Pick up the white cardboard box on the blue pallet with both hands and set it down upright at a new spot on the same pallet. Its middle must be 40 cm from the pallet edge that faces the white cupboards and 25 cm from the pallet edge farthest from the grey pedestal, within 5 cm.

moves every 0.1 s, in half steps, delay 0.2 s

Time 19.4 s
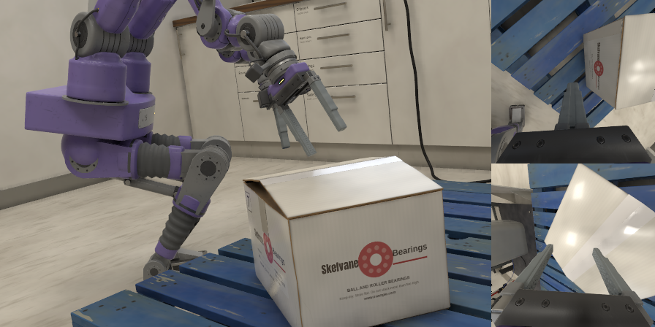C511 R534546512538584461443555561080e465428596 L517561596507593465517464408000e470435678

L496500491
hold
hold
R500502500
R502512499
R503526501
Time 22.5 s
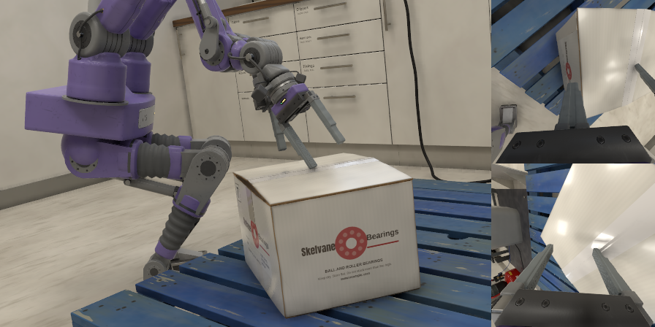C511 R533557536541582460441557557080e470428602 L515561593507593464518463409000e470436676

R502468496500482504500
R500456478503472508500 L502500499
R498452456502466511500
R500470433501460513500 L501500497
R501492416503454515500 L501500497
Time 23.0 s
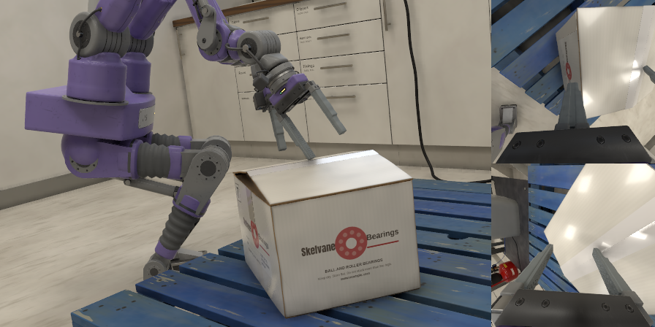C511 R534549533543584468430553548080e465423602 L515561593507593464518463409000e470436676

R500512407503452515500
R498522408501454513500 L503500498
R498528411501454513500
R496530412503454515500 L502500499
R497530421501458513500 L501500497
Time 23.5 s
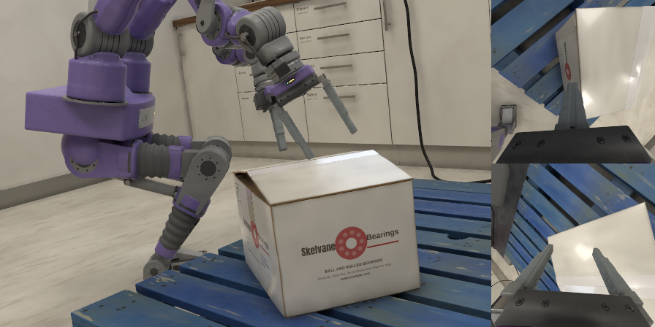C511 R533550510540591488410541514080e464437585 L516561593507593464518463409000e470436676

R497528433502464511500
R496522450501474509500 L502500499
R497516466500482504500 L502500499
R499508484499490503500
hold
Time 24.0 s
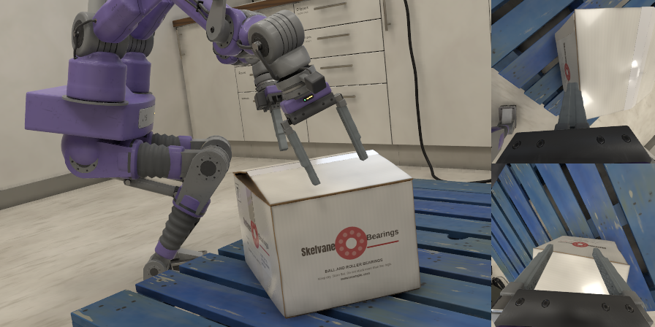C511 R532557492531595502406531484080e463459572 L516561592507593464518463409000e470437676

hold
hold
R505518504 L502518499
R510536508 L501536497
R513554513 L502554496
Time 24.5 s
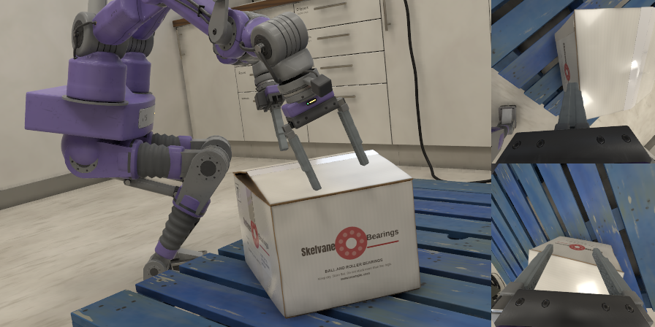C511 R532558491531595503407530481080e463461571 L516561592507593463518463409000e470438675

R514566515 L501566494500498500500
R514564515 L500566493
R513558516 L500558493
R509544518 L502544492
R505532518 L503532486
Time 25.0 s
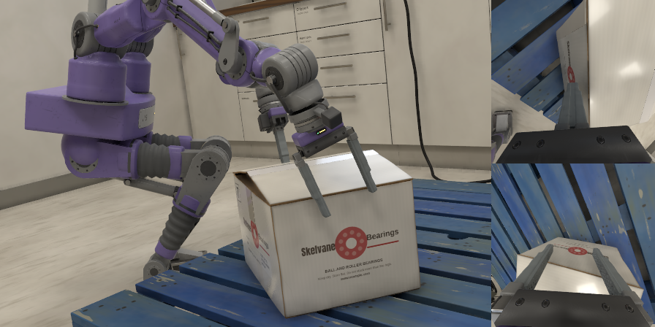C511 R536574495531595502407531481080e465472571 L516577590508593464519463409000e473450670

R500516522 L503518479
R495504525 L504506476
R495500522 L505498478
R497500518 L504500481
L501500480
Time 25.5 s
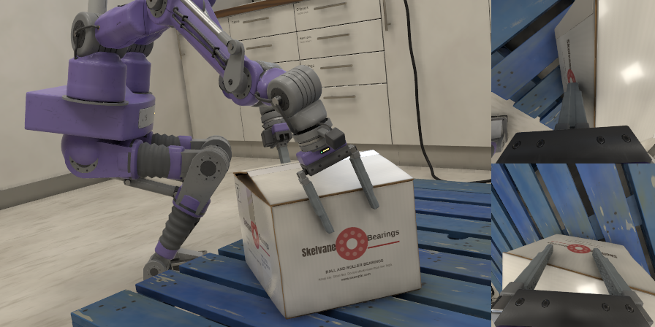C511 R536579500531595502407531481080e467470572 L517583587507593464519463409000e473456667

hold
R503504515
hold
R504502517 L501498483
R504492517 L501488483
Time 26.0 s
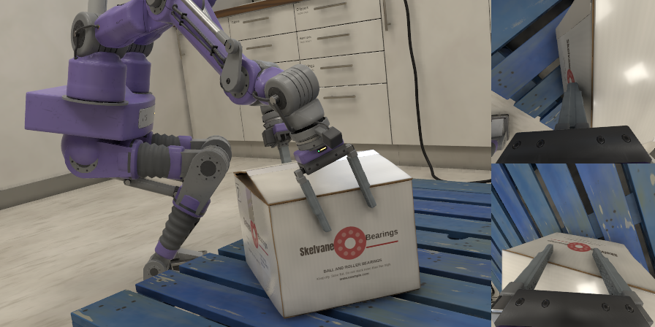C511 R535579500531595503407531481080e467470572 L518583586507594466519465408000e473457667

R505480518 L502476484
R507466522 L505460490
R511458528 L509450496
R518460539 L515450505
R521464544 L516456511
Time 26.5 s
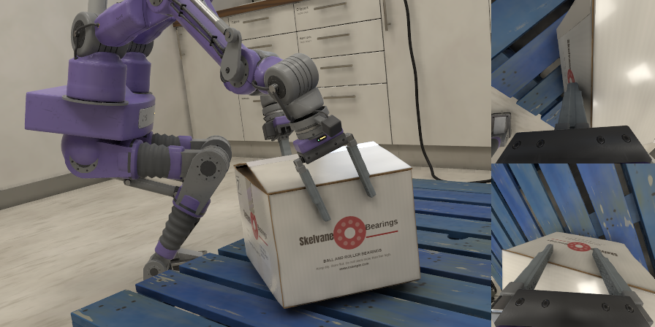C511 R536572502531595503407531482080e467463574 L519576588507594466519466408000e473451669

R520474542 L515466509
R516486535 L511476502
R512496526 L507486493
hold
hold
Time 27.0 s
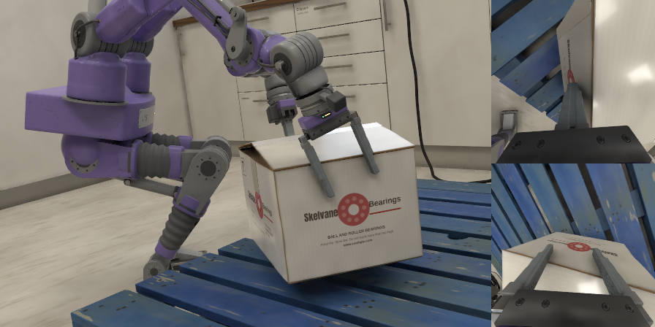C511 R540565507530595503407530482080e469456578 L523570594507594466519466408000e474445674

hold
R511496528 L507490496
R521492544 L516484511
R532486560 L527478528
R540482574 L539474542
R551480591499498498500 L548474557
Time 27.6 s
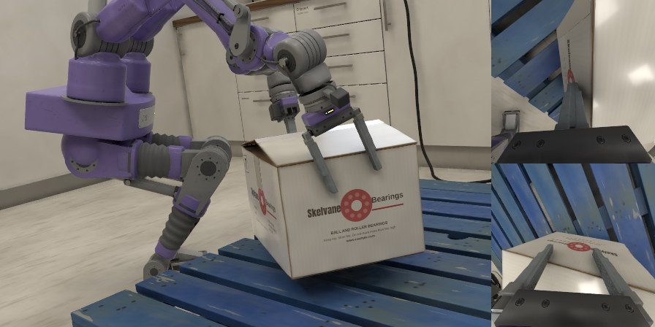C511 R543564511530595503407530482080e470453581 L525568598507594466519466408000e475442677

R558480601 L553474568
R560484604 L555476571
R559488607 L558480572
R559494607 L559486574
R560500609 L558492575
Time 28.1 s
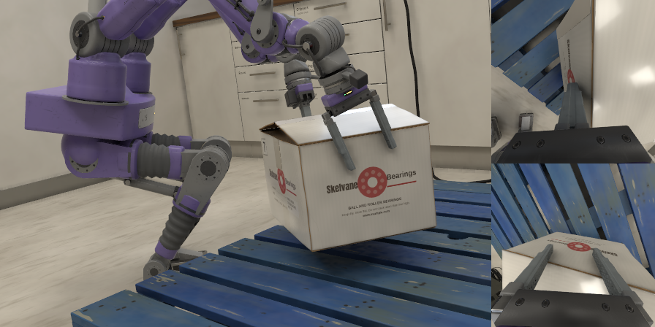C511 R557559532531595503407531482080e476445592 L539563619507594466519465408000e479437689

R562502607 L558496572
R562504607 L558498572
R560506609 L557500573
R560508609 L557502573
R559512607 L558506572
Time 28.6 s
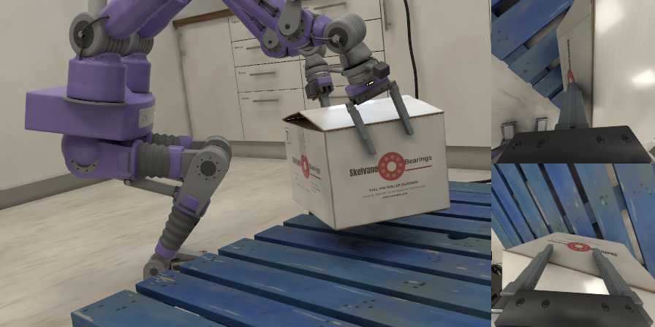C511 R573559557530595503407531482080e482445603 L555563643507594466519465408000e485438700

R558518605 L557512570
R552534595 L551528560
R542550580 L541544545
R529558560 L528552525
R518558543 L515552509
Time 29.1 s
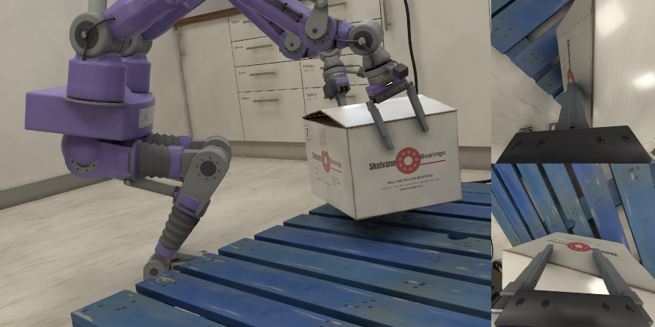C511 R587564579531595503407531482080e488453611 L569569666508594466519465408000e491446708

R510554530 L507548496
R505546523 L504540488
R503534519 L502528484
R502524518 L499518484
R502516518 L498510482
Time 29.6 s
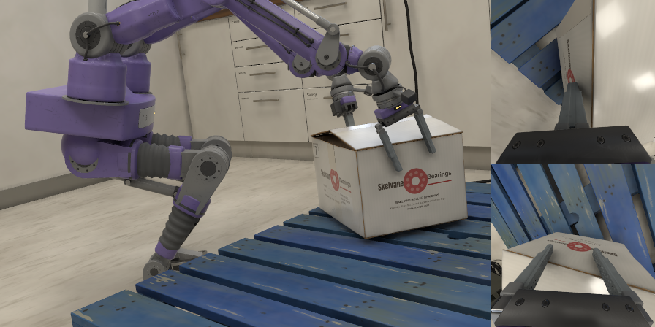C511 R591578584531595503407531482080e491463612 L573582671508594466519465408000e495457709

R501514521 L499512484
hold
hold
R503512508 L497512495
R506512494 L494510509
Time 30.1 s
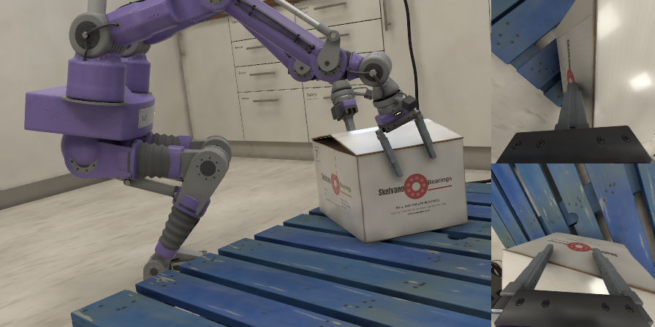C511 R591579584531595503407531482080e491464612 L573583671508593465519464409000e495458710

R508504478 L491502523
R506490465 L491484534
R500456467 L486456533
R494432473 L482434528500500500540
R486418478 L479416523500500500540
